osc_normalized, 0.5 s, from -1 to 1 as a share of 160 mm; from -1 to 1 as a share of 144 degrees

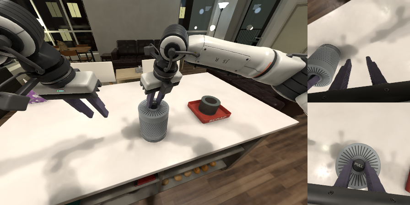R 506 -38 196, 33 15 -93, 41 -91 0, 35. L 434 167 220, 30 -6 -95, 9 100 -4, 44. Base. Head -5 38. Camera 156 -8 475, 78 -7 -62, -9 -100 0

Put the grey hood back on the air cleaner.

[-0.002, 0.000, -0.141, 0.000, 0.000, 0.000, 0.61, 0.000, 0.000, 0.000, 0.000, 0.000, 0.000, 0.32, 0.000, 0.000, 0.000, 0.000, 0.000]
